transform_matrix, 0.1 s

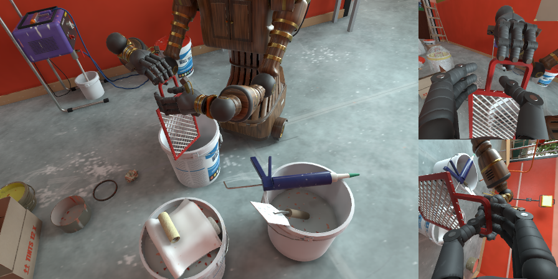R 556 -64 720, 13 92 -38, 2 38 92, 7, tips 0 -13 144, 23 12 146, 0 12 146, -23 11 146. L 601 -36 688, -8 -99 -8, -100 8 -1, 41, tips 0 30 145, 23 -29 146, 0 -29 147, -23 -29 146. Camera 1145 509 1204, -57 -42 -71, -48 87 -13
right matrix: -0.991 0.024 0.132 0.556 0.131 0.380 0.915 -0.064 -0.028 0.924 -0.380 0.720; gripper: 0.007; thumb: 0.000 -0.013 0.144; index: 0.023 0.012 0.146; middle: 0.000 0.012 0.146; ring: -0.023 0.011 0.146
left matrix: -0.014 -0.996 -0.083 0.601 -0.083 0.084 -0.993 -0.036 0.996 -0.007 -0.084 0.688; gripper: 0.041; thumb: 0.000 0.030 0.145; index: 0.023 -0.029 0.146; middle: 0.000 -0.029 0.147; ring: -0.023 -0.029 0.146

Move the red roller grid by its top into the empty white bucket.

right matrix: -0.993 0.031 0.110 0.532 0.113 0.407 0.906 -0.074 -0.017 0.913 -0.408 0.720; gripper: 0.000; thumb: 0.000 0.014 0.128; index: 0.023 -0.005 0.139; middle: 0.000 -0.004 0.140; ring: -0.023 -0.004 0.139
left matrix: -0.015 -0.996 -0.083 0.604 -0.083 0.084 -0.993 -0.008 0.996 -0.008 -0.084 0.690; gripper: 0.045; thumb: 0.000 0.032 0.145; index: 0.023 -0.031 0.146; middle: 0.000 -0.031 0.147; ring: -0.023 -0.030 0.146
